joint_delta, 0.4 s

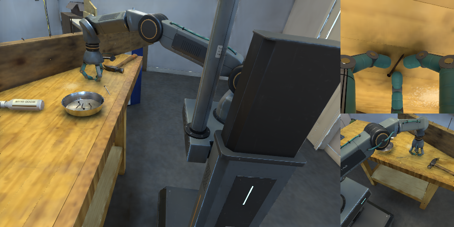R joints -67 70 36 -26 88 -119, 331 638 904, 0 0 -100, -94 34 0, 22, tips 0 -19 133, 16 10 132, -16 9 132. Torso joints 541. Camera -622 308 1339, 85 -6 -52, 0 -99 12

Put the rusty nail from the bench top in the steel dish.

R500503502502493503499i500500500m500501500
